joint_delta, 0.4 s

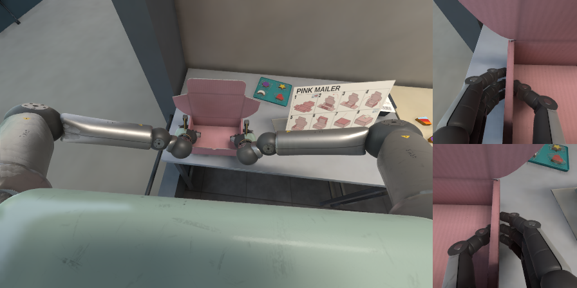R joints 62 32 -108 110 -24 -76 -148, 526 -91 56, 73 -5 -69, 5 -99 13, 4, tips 0 -26 143, 23 -1 146, 0 -4 145, -23 -6 144. L joints 63 43 -111 114 -14 -73 -156, 528 171 57, 72 10 -69, 2 -99 -12, 4, tips 0 20 144, 23 -3 146, 0 -1 147, -23 1 146. Torso joints 799. Base. Head 4 62. Camera 115 11 727, 47 3 -88, 7 -100 0

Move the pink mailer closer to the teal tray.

R500500501499498502498496t500515495i500490495m500492496r500495498 L500500500499500500500496t500481492i500510495m500512494r500509495 B555429583 E500500
